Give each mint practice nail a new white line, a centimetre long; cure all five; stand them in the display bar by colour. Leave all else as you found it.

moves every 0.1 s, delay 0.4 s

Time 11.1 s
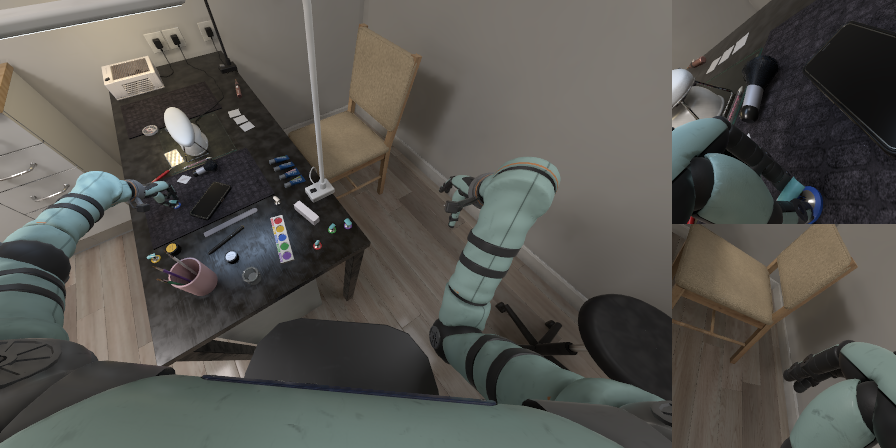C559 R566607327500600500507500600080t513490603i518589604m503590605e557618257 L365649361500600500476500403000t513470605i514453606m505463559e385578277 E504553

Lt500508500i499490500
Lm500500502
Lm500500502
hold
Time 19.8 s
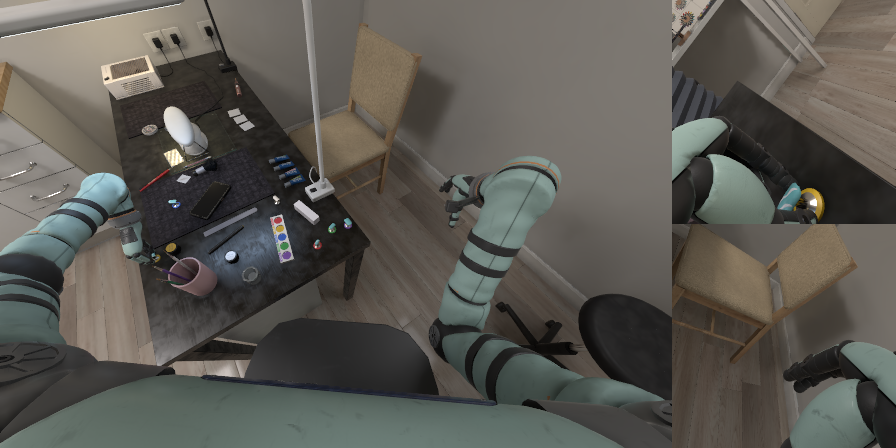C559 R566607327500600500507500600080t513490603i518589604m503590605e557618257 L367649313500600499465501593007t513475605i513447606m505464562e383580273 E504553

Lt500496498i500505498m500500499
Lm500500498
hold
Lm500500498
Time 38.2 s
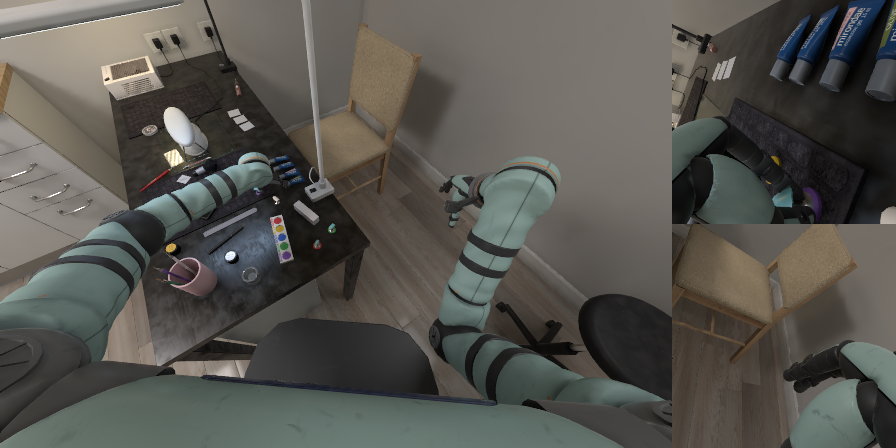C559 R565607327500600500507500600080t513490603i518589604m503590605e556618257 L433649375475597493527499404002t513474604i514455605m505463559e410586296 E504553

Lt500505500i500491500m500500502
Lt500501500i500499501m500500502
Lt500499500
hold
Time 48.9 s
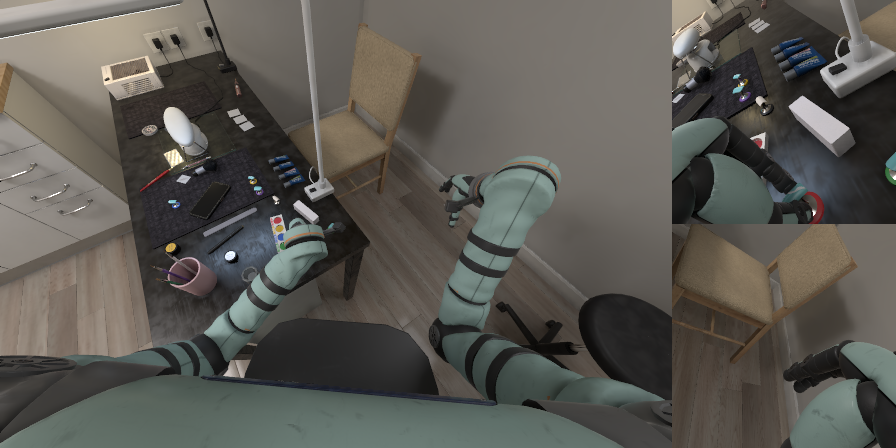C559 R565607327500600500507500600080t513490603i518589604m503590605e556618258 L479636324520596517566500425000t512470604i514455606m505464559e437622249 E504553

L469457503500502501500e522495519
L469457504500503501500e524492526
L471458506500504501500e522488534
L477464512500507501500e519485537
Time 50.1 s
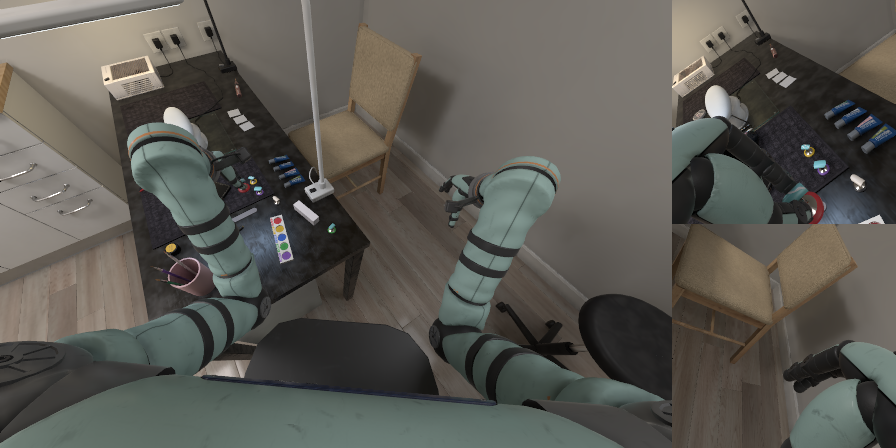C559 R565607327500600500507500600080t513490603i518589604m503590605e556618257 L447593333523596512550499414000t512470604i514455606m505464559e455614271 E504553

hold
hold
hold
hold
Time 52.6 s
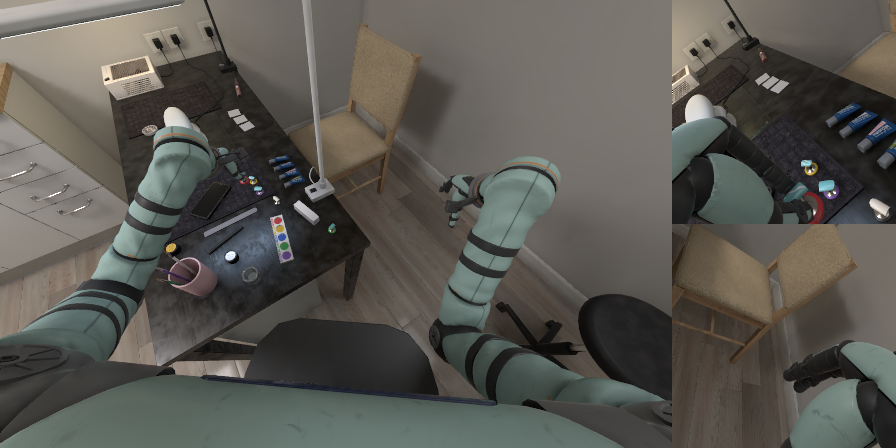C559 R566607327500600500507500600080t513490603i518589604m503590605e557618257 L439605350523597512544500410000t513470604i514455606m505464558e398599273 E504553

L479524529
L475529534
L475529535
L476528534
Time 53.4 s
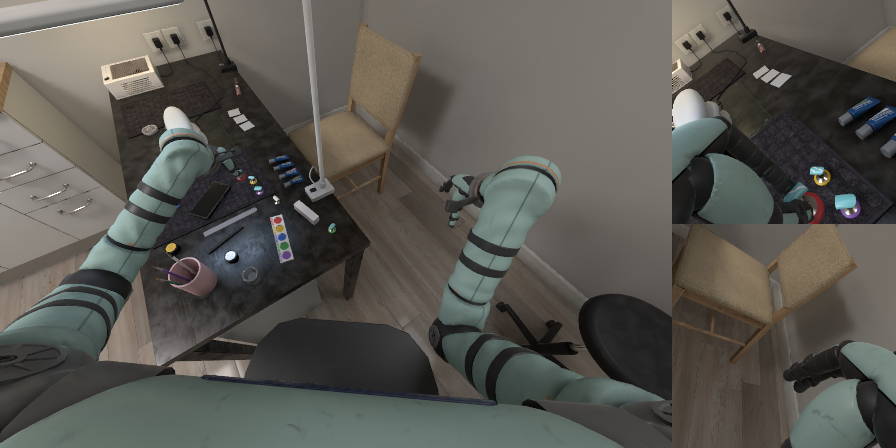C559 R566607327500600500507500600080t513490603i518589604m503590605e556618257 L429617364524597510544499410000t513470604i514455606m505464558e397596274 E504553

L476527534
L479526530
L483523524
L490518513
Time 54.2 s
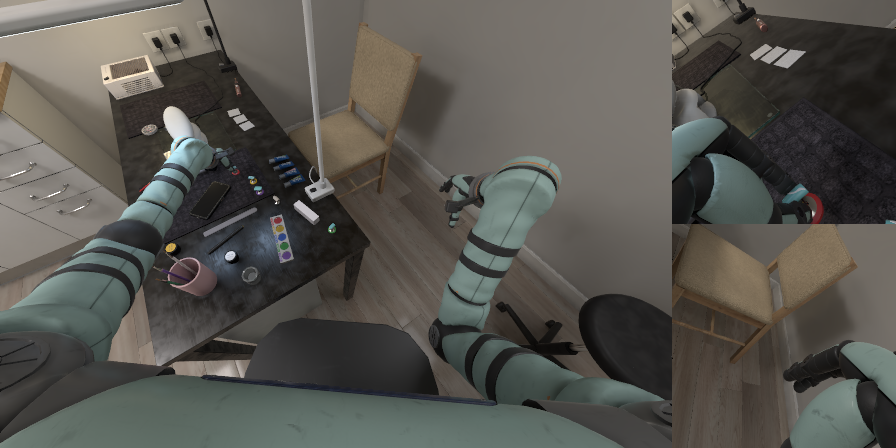C559 R566607327500600500507500600080t513490603i518589604m503590605e556618257 L409643393525596510543498410000t512470604i514455606m505464558e410587294 E504553

L501500498
hold
hold
Lt501497499i501503499
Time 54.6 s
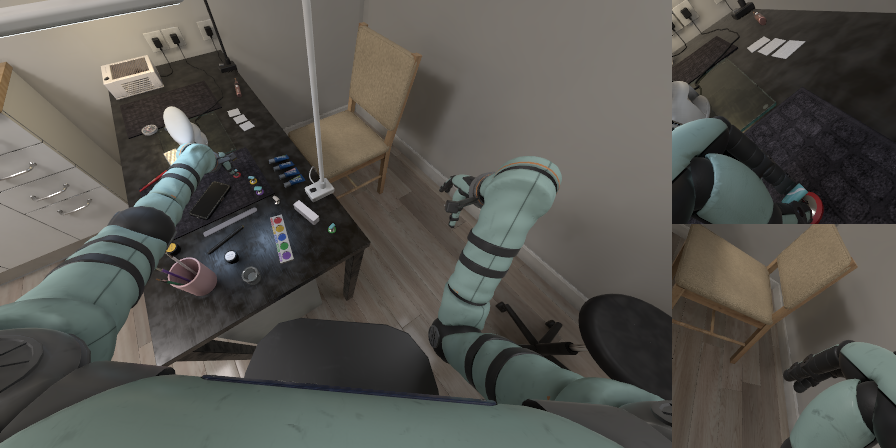C559 R565607327500600500507500600080t513490603i518589604m503590605e556618257 L408648395524596511544500410000t512470604i514455606m505464558e415585298 E504553

Lt500499500i500501500
Lt500501500i500499500
Lt500502500
Lt500503500i500499499
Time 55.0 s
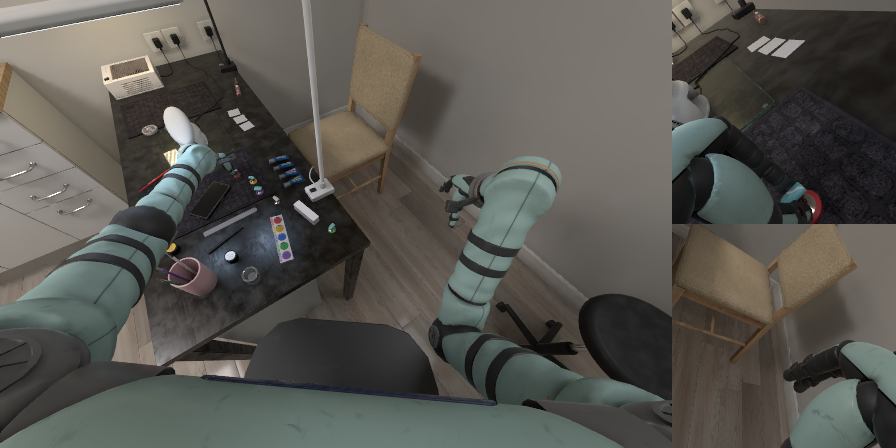C559 R565607327500600500507500600080t513490603i518589604m503590605e556618257 L408649395524596511544500410000t512470604i514455606m505464558e415585298 E504553

Lt500503500i500498500
Lt500506500i499492500m500500501
Lt500508500i498486499m500500502
Lt501505500i499486499
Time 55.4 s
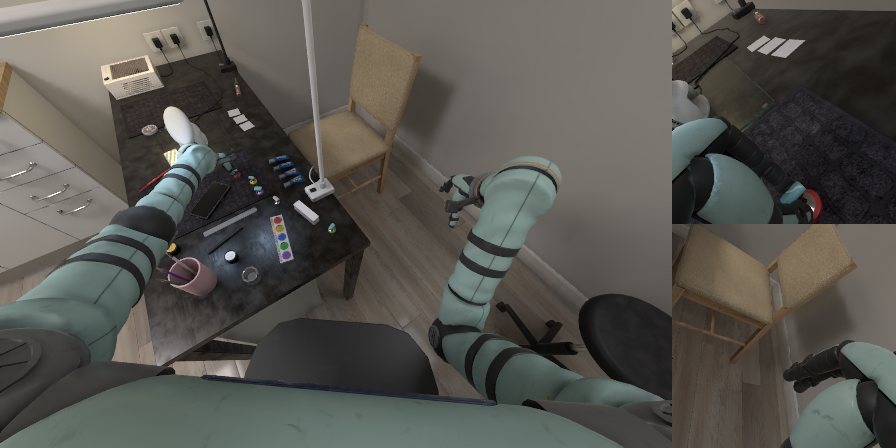C559 R566607327500600500507500600080t513490603i518589604m503590605e556618257 L408649395524596511544500410000t512471604i514454606m505464558e415585298 E504553

Li499493499m500500502
Li500500501m500500502
Li500503501
hold
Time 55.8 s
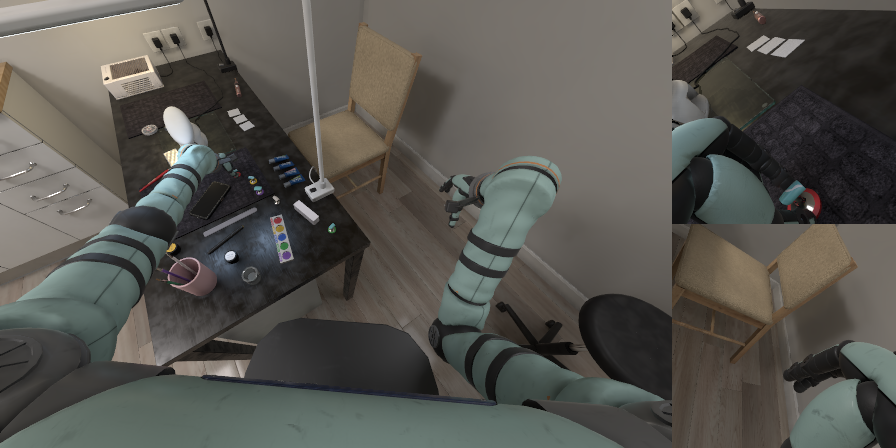C559 R566607327500600500507500600080t513490603i518589604m503590605e556618257 L408649395524596511544500410009t512477604i513447605m505464559e415585298 E504553

hold
L501496498
L501490499
L500483498
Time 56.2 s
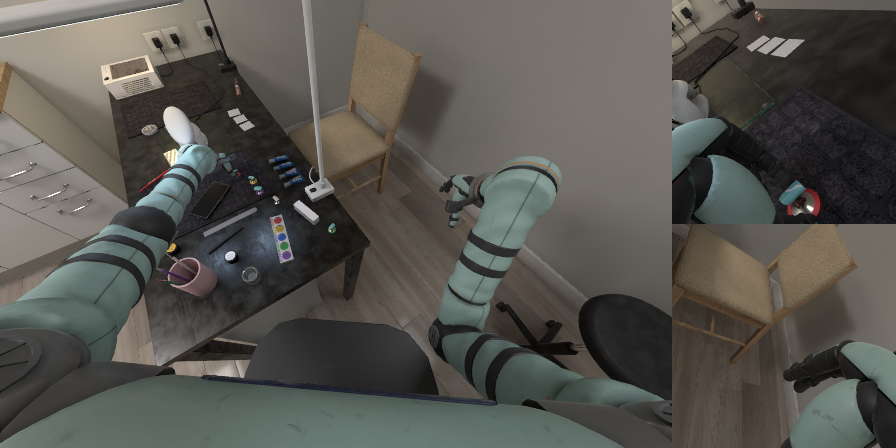C559 R566607327500600500507500600080t513490603i518589604m503590605e556618257 L408649395524596511544500410014t513479604i512441606m505464561e415585298 E504553

L497477496
L493475495
L491479494
L491484494
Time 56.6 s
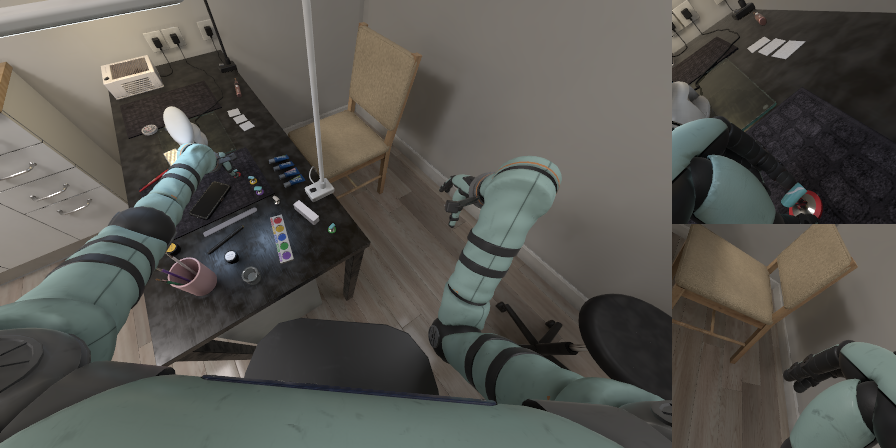C559 R566607327500600500507500600080t513490603i518589604m503590605e556618257 L408647395524597511544500410014t513479604i513442606m505464562e414586297 E504553

L495490495
hold
hold
hold
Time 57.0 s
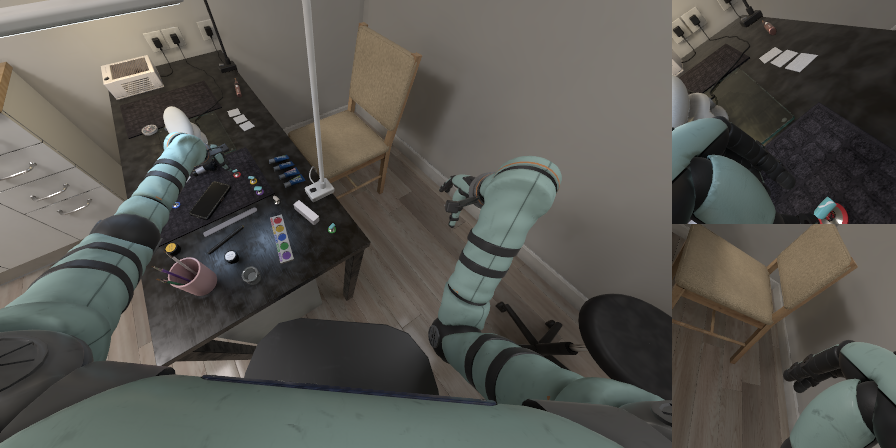C559 R566607327500600500507500600080t513490603i518589604m503590605e556618257 L405638393524597511544500410014t513479604i513442606m505464562e408586294 E504553

hold
hold
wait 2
L502497499
hold
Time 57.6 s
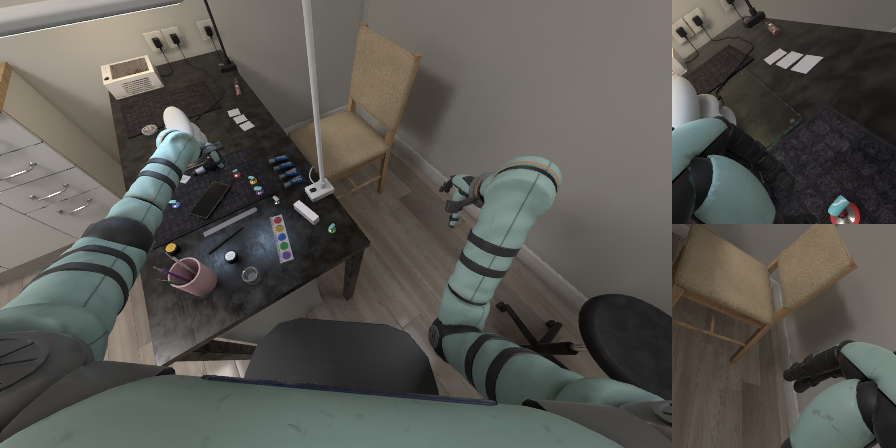C559 R566607327500600500507500600080t513490603i518589604m503590605e556618257 L404637392524596511544500410014t513479604i513442606m505464562e406586292 E504553

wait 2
L499493486
L498488472500498500500
L497483461500497500500e470510464
L496480455500497500500
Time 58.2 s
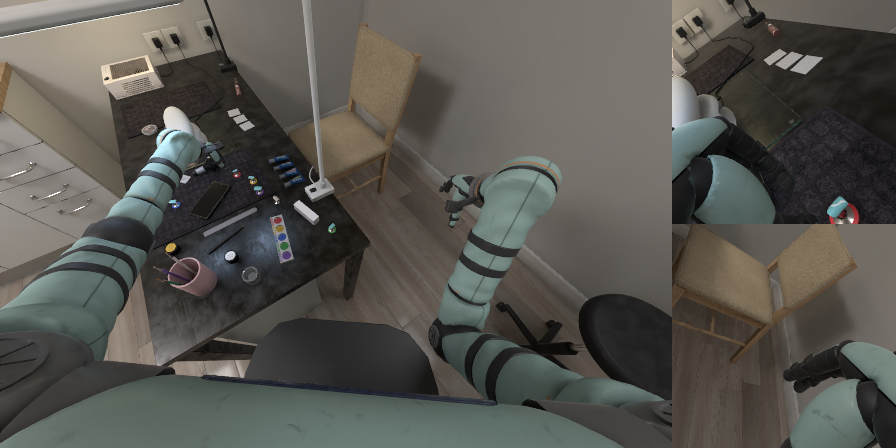C559 R566607327500600500507500600080t513490603i518589604m503590605e556618257 L404636393524596511544500410014t513479604i513442606m505464562e406586292 E504553

L497480451500497500500
L497480450500497500500
L497479450499497499500
L498479450499496499500
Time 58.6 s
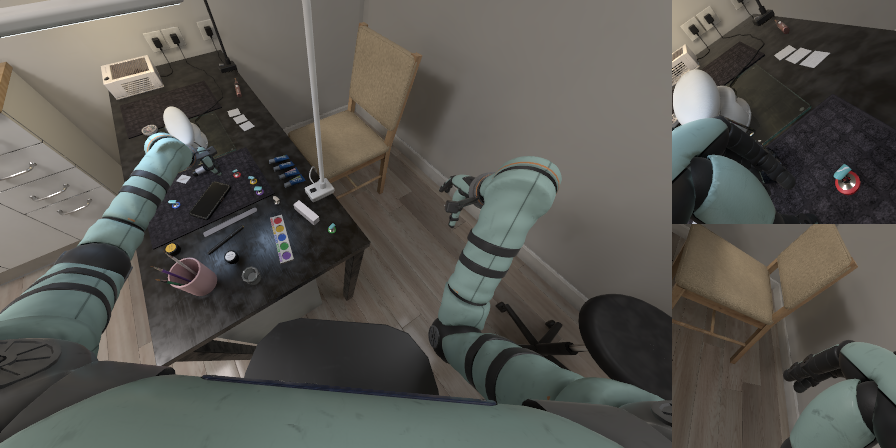C559 R566607327500600500507500600080t513490603i518589604m503590605e556618257 L403631380523597512547500412014t513479604i513442606m505464562e397590282 E504553

L503481451499496500500
L510483452499497500500
L522487455499497499500
L533492460499496499500
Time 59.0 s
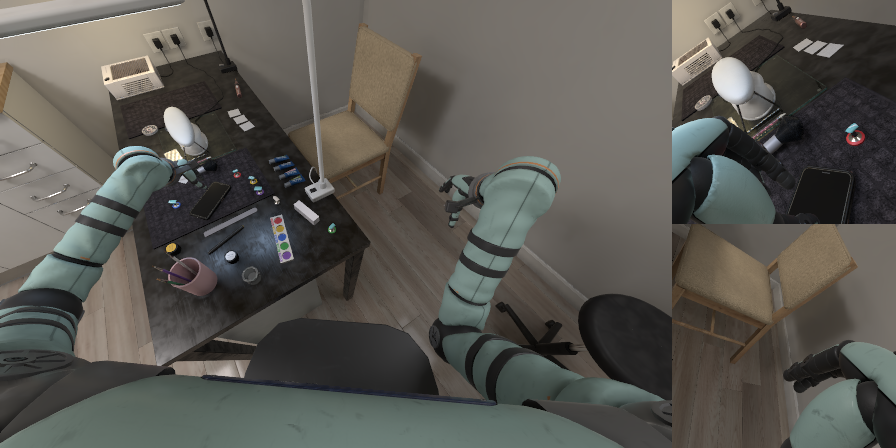C559 R566607327500600500507500600080t513490603i518589604m503590605e557618257 L401623359522596514551501414014t513479604i513442606m505464562e385591263 E504553

L541496467499496500500
L546500473499497500500
L549501477499498500500
L546501479499498500500
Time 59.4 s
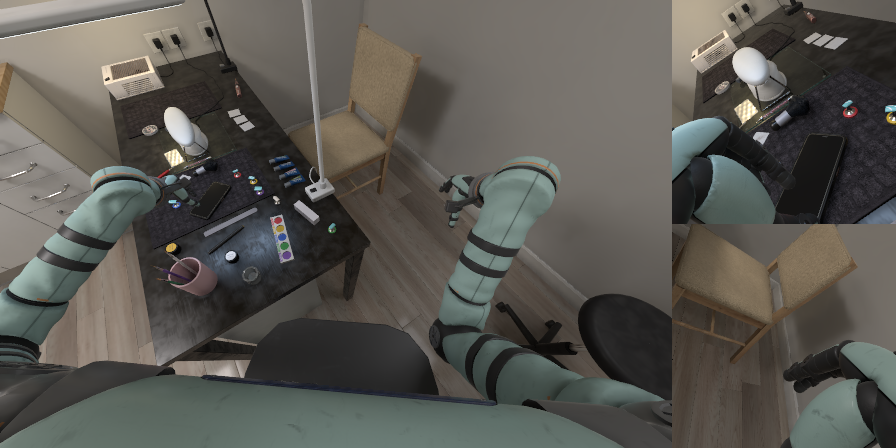C559 R566607328500600500507500600080t513490603i518589604m503590605e557618258 L408617339521596516556501417014t513479604i513442606m505464562e379589248 E504553

L528500486
L510499494
hold
hold
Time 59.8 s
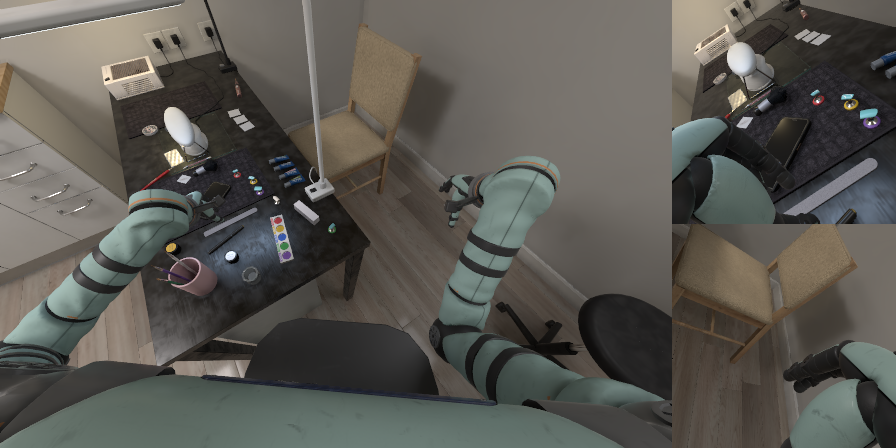C559 R566607328500600500507500600080t513490603i518589604m503590605e557618258 L427618328520597516560501420014t513479604i513442606m505464562e384596247 E504553

hold
hold
hold
L501499500
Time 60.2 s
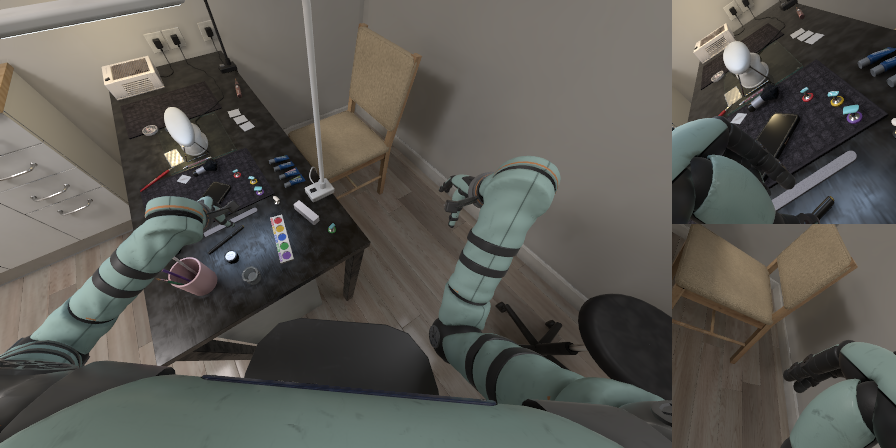C559 R566607328500600500507500600080t513490603i518589604m503590605e557618258 L432618326520597516561500420014t513479604i513442606m505464562e387600249 E504553

hold
L501499499
hold
hold
Le504505499
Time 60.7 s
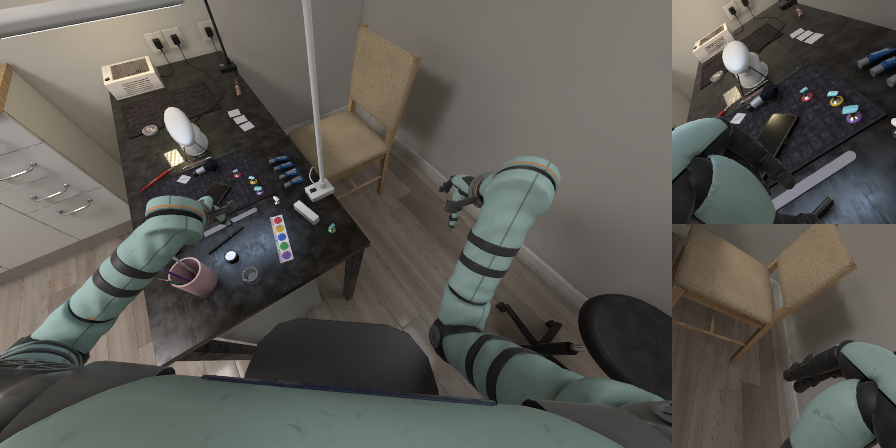C559 R566607328500600500507500600080t513490603i518589604m503590605e557618258 L432618326520597516560500420014t513479604i513442606m505464562e387600249 E504553

Le514515495
Le522522493
Le523521493
hold
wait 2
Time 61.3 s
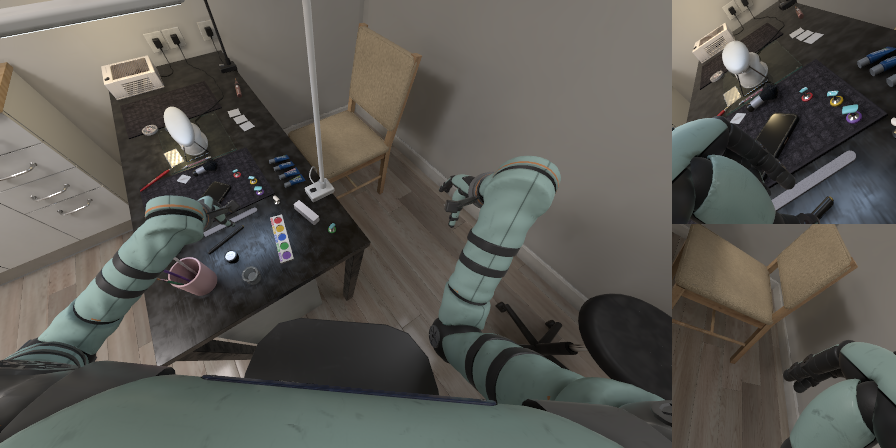C559 R566607327500600500507500600080t513490603i518589604m503590605e557618258 L432618326520597515560500420014t513479604i513442606m505464562e390603248 E504553

L521500490500498500500
L541501481500497500500
L549502479500498500500
L551503481500498500500
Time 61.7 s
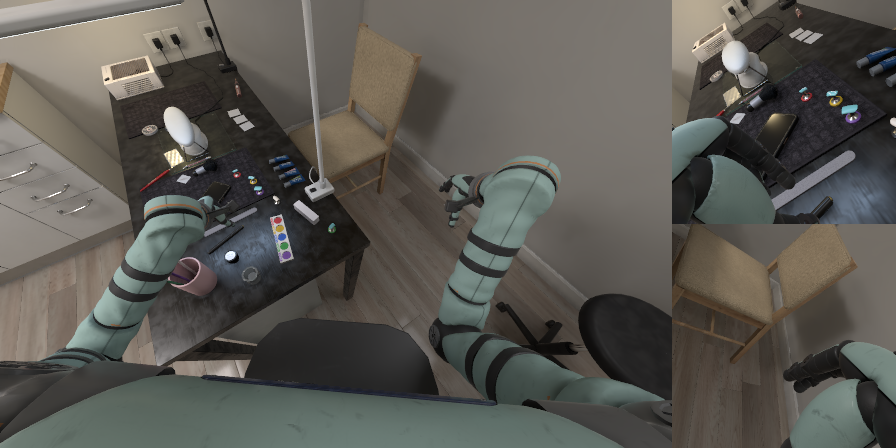C559 R565607327500600500507500600080t513490603i518589604m503590605e556618258 L432618326520597515560500420014t513479604i513442606m505464562e396608246 E504553

L551507489500498500500
L550511497500499500500e537510510
L547515507e527503518
L544518516e522499523
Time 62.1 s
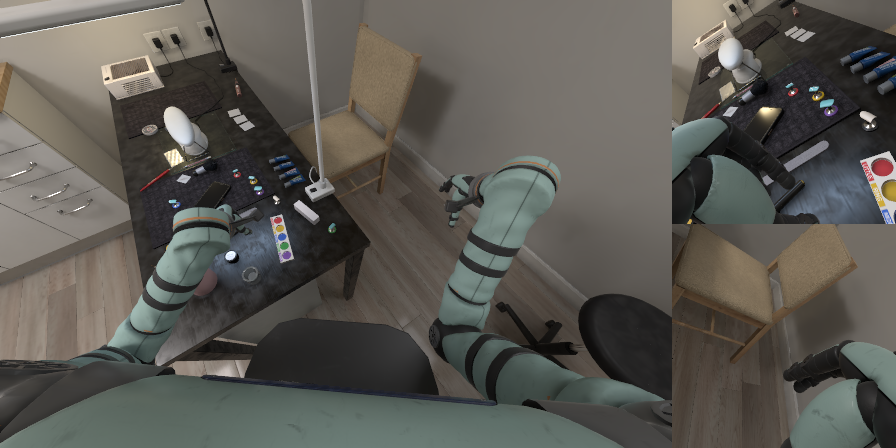C559 R566607327500600500507500600080t513490603i518589604m503590605e557618258 L446619320520597516563500422014t513479604i513442606m505464562e409616247 E504553

L541519522500501499500e518496528
L538520525500502499500e515494530
L534519524e514493529
L529515521e512492525
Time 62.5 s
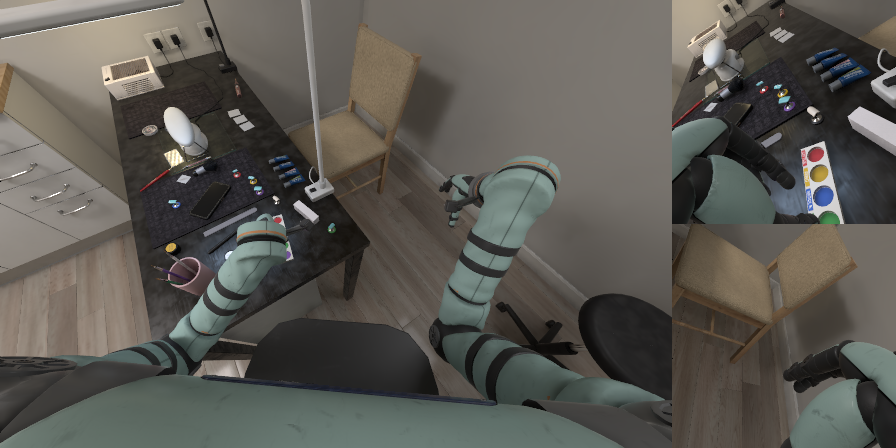C559 R565607328500600500507500600080t513490603i518589604m503590605e556618258 L467624319519597517565501424014t513479604i513442606m505464562e426621251 E504553

L521511516500501499500
L514507511
L506503505
hold
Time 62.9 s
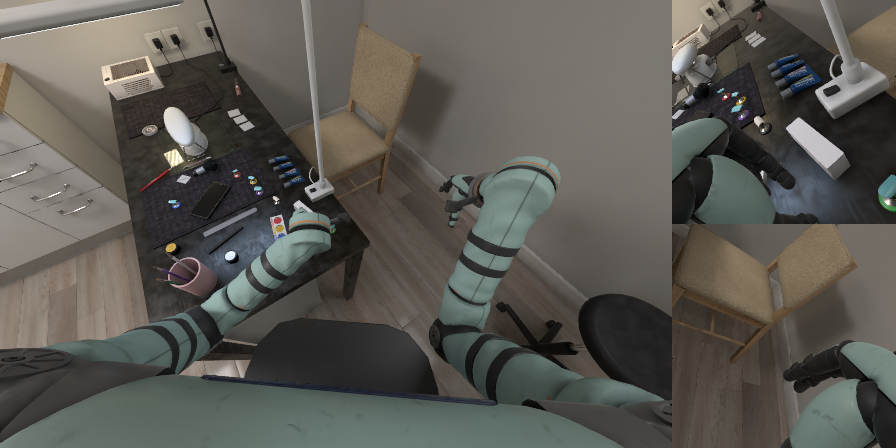C559 R565607327500600500507500600080t513490603i518589604m503590605e556618257 L485634329519597516564501423014t513479604i513442606m505464562e434619263 E504553

hold
hold
hold
hold
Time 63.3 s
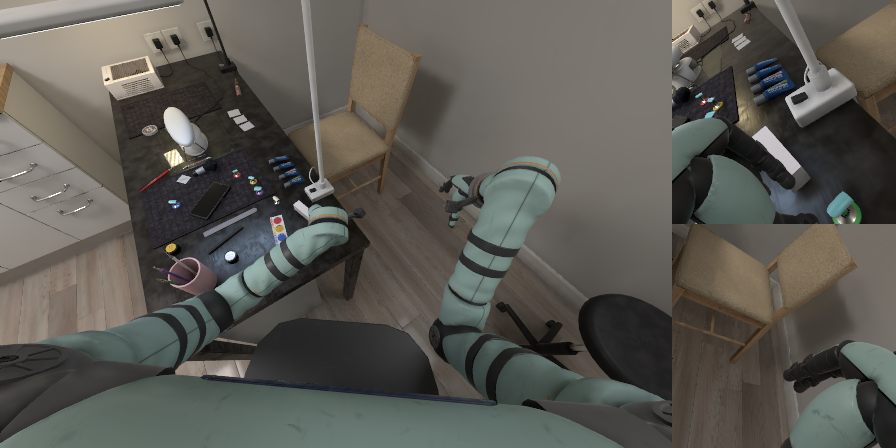C559 R565607327500600500507500600080t513490603i518589604m503590605e556618257 L492638334519597516563500422014t513479604i513442606m505464562e438616269 E504553

L498499499
hold
hold
hold
L508507506
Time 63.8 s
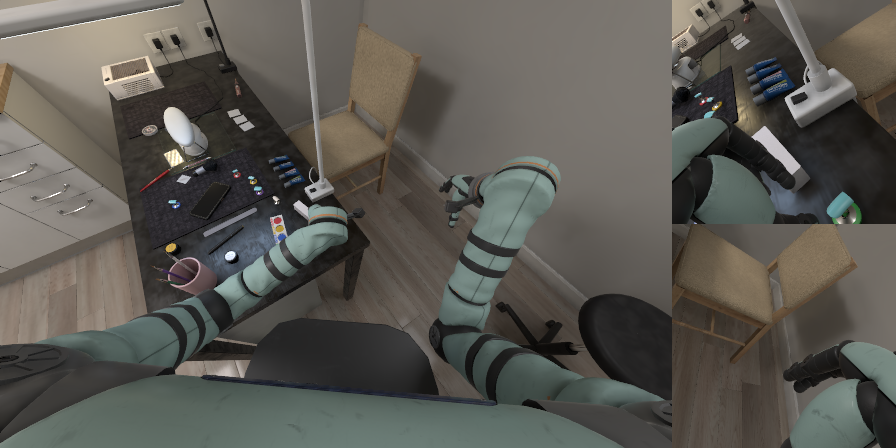C559 R565607327500600500507500600080t513490603i518589604m503590605e556618257 L492638334520597516563500422014t513479604i513442606m505464562e438616269 E504553

L514516511501501499500
L510520508
L503520503
L500515500e496498504
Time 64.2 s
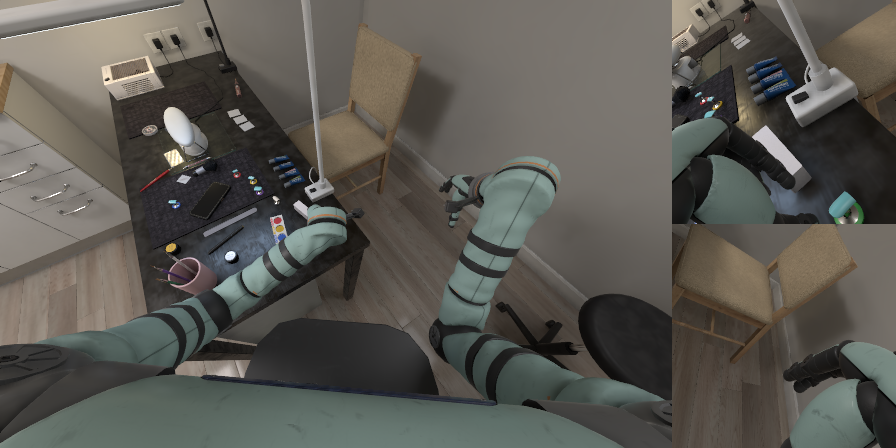C559 R565607327500600500507500600080t513490603i518589604m503590605e556618257 L491638334520597516563500422014t513479604i513442606m505464562e437616269 E504553

L500509499e497498504
L500504499500500500500
hold
hold
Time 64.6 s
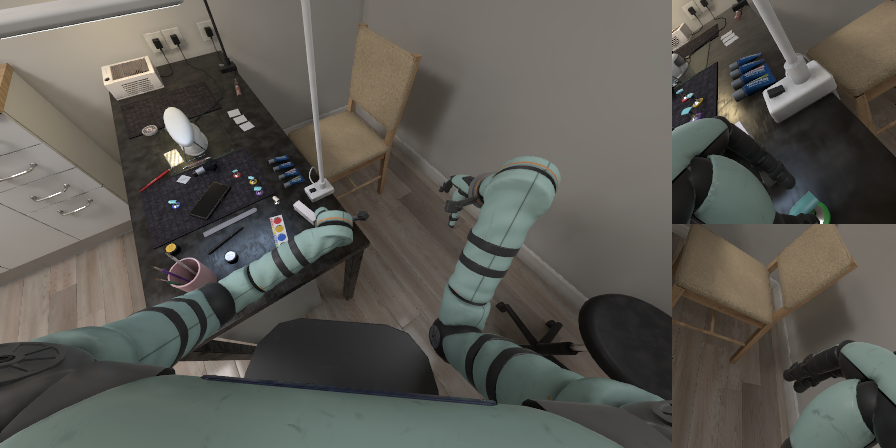C559 R565607327500600500507500600080t513490603i518589604m503590605e556618257 L495647338520597516562500422014t513479604i513442606m505464562e438615272 E504553

hold
Lt500496500i501507500
hold
Lt499496500i500507499
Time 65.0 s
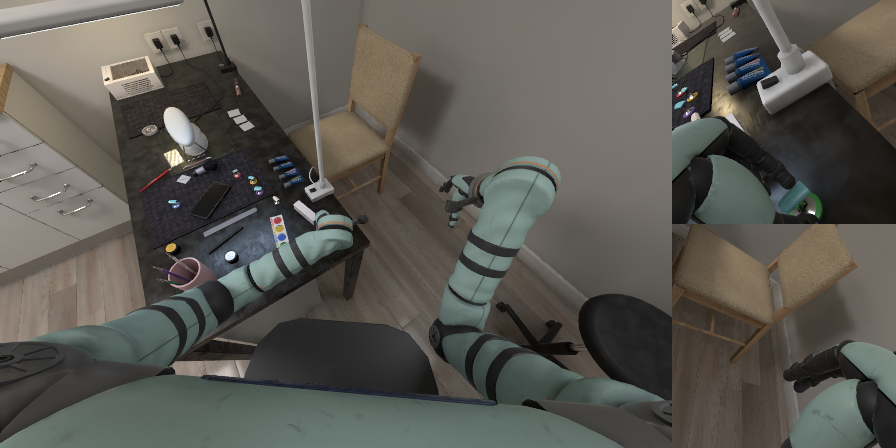C559 R565607327500600500507500600080t513490603i518589604m503590605e556618257 L495649338520597516562500422014t513479604i513442606m505464562e437614273 E504553

Lt499496500i500507500m500500501
Lt500496500
Lt500496500i501506500
Lt500496500i501506499
Lt500496500
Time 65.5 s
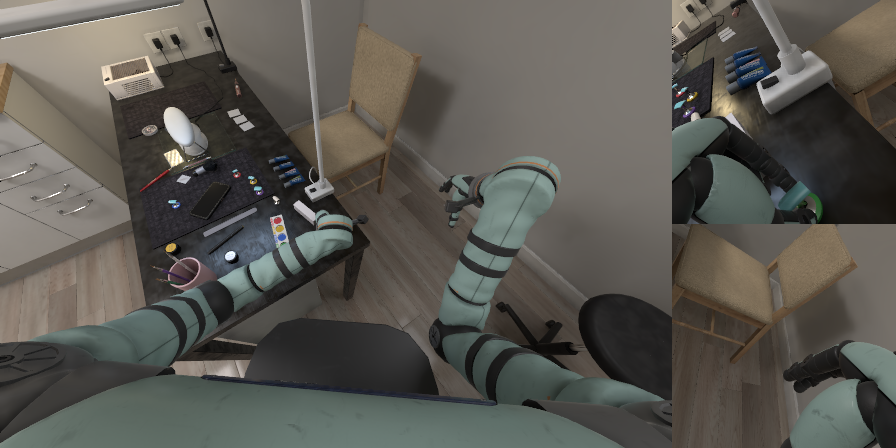C559 R565607327500600500507500600080t513490603i518589604m503590605e556618257 L495649338520597516562500422006t513475604i513449605m505464562e438615273 E504553

Lt500497499i500504498m500500499
Li501505499m500500498
Lt501497499
Lm500500498
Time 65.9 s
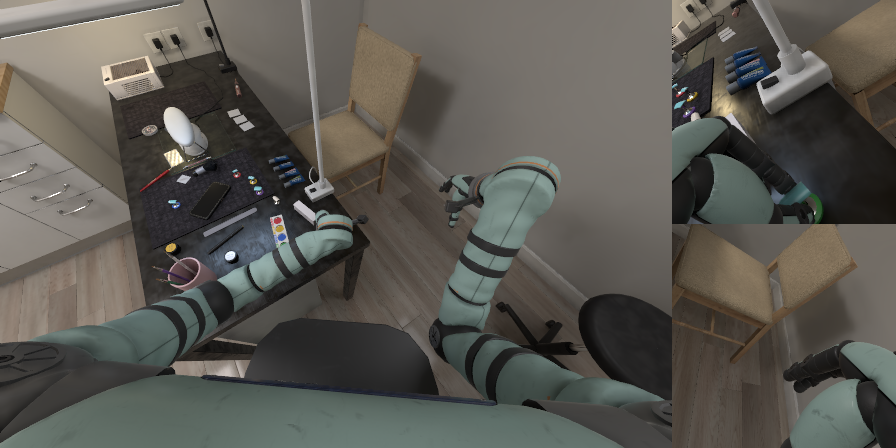C559 R565607327500600500507500600080t513490603i518589604m503590605e556618257 L495649338520597516562500422000t513472605i514455606m505464563e438614273 E504553

Lm500500498
hold
hold
L499487498
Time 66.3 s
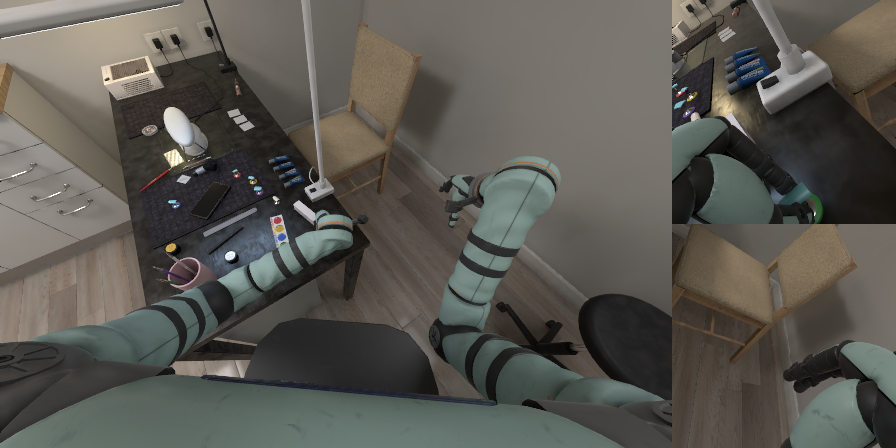C559 R565607327500600500507500600080t513490603i518589604m503590605e556618257 L495649338520597516562500422000t513472605i514455606m505464561e438615273 E504553

L496475497
L487468492
L476463487500501500500e488505489
L470461485e486505487
L467461484500501501500e491506484
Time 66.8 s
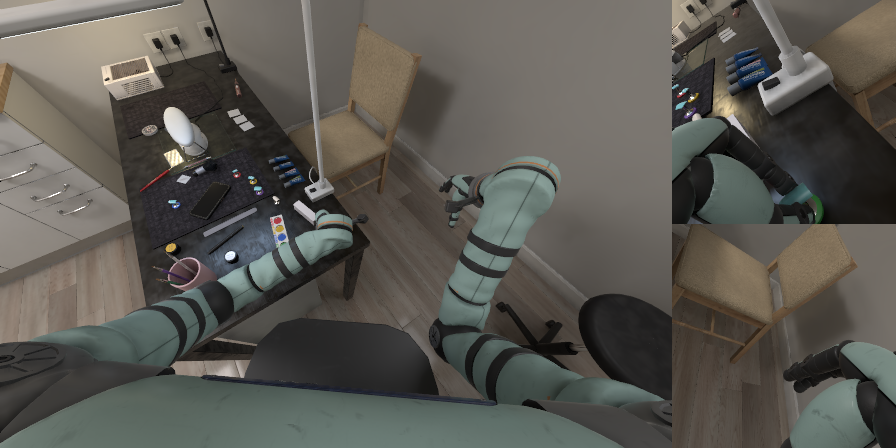C559 R565607327500600500507500600080t513490603i518589604m503590605e556618257 L495647337520597516562500422000t513472605i514456606m505464559e438615272 E504553

L467461483500501501500e496506483
L467462484500501501500e501506484
L465463486500501501500e503505487
L462467489500502501500e502503490
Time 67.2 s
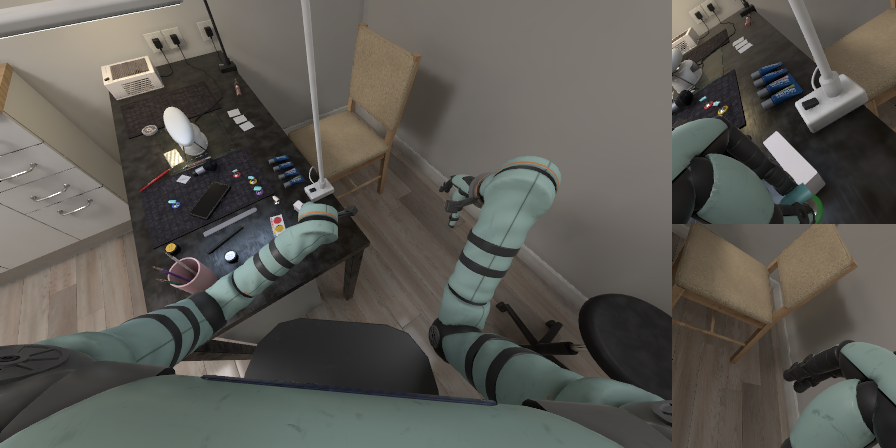C559 R565607327500600500507500600080t513490603i518589604m503590605e556618257 L486632333521596516561500421000t513472605i514456606m505464559e434617267 E504553

L457475498500503501500e490500496
L452485506499504501500e471495501
L451496514499505501500t501496499i500503499m500500499
L453505519500505500500
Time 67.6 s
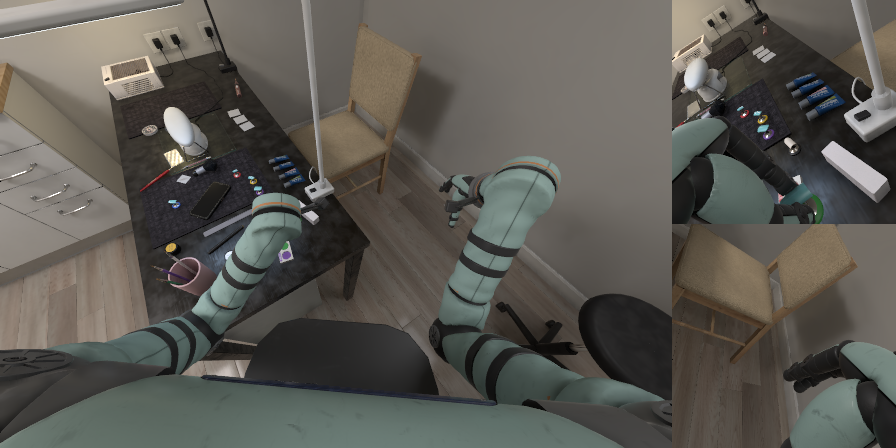C559 R565607327500600500507500600080t513490603i518589604m503590605e556618258 L471616326522596516560500420000t513472605i514456606m505464559e433619260 E504553

L453510521501505500500
L453511521501505500500
L454513518501504500500
L454516515501503500500
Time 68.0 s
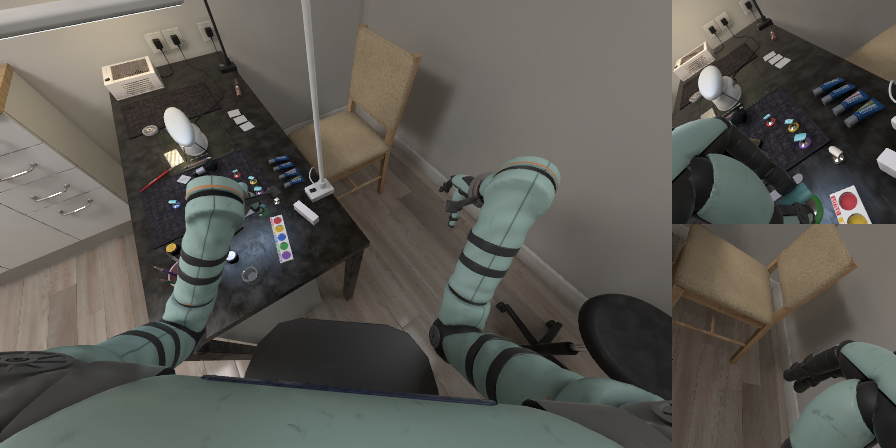C559 R565607328500600500507500600080t513490603i518589604m503590605e556618258 L451609329522597514554500416000t513472605i514456606m505464559e421617259 E504553

L453519511501502500500
L453521507501502500500
L453522505
L453523503
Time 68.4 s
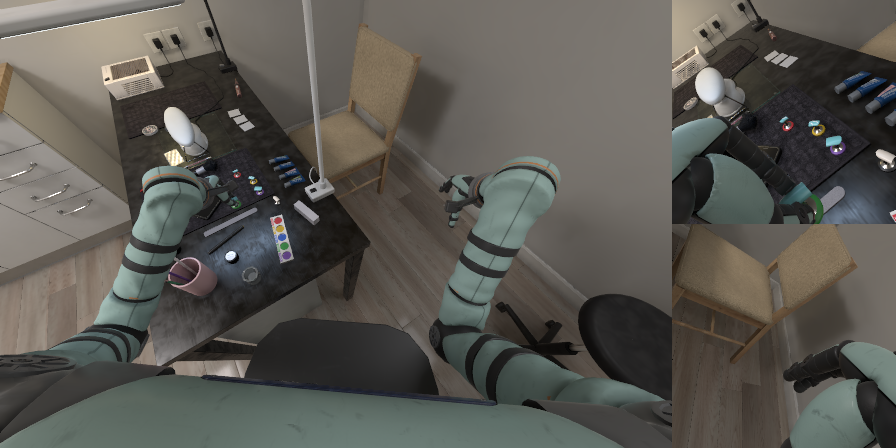C559 R566607327500600500507500600080t513490603i518589604m503590605e557618257 L431615338523596512548500412000t513472605i514456606m505464558e400609255 E504553

L454524502500501501500
L454524503
L454524503
L455523502501500501500
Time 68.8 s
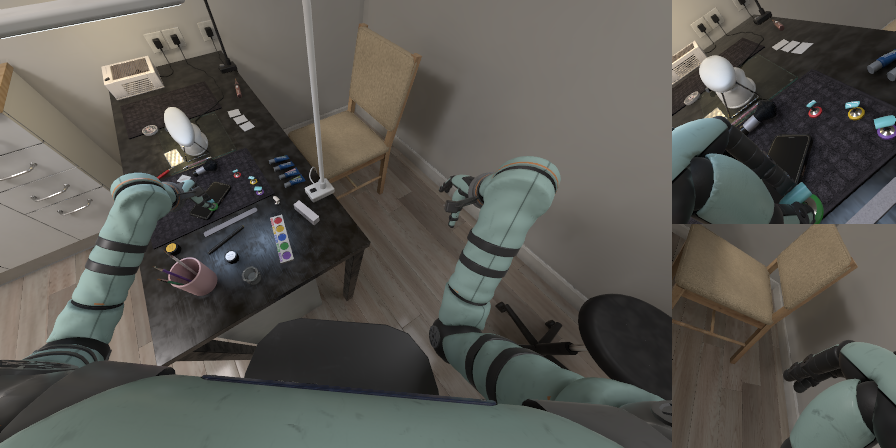C559 R566607327500600500507500600080t513490603i518589604m503590605e557618257 L410624342524596512545500411000t513472605i514456606m505464558e392604247 E504553

L460522501
L467521501
L480518501500500501500
L493516500
